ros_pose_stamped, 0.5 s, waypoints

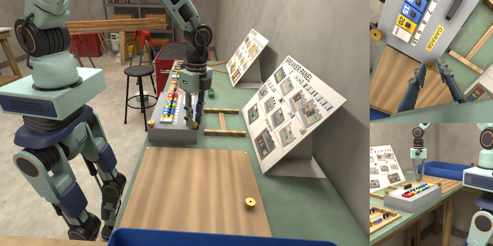R 479 68 93, 0 0 -100, 57 82 0, 34. Base. Camera 580 -583 486, -17 83 -53, 98 21 1
pose: {position: {x: 0.4788, y: 0.0679, z: 0.0930}, orientation: {x: -0.300, y: -0.954, z: -0.001, w: 0.002}}
gripper: {position: 0.0337}
base: {forward: 0.0000, left: 0.0000, turn_left: 0.000}

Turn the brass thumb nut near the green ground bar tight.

pose: {position: {x: 0.4790, y: 0.0676, z: 0.0926}, orientation: {x: 0.288, y: -0.958, z: 0.002, w: 0.004}}
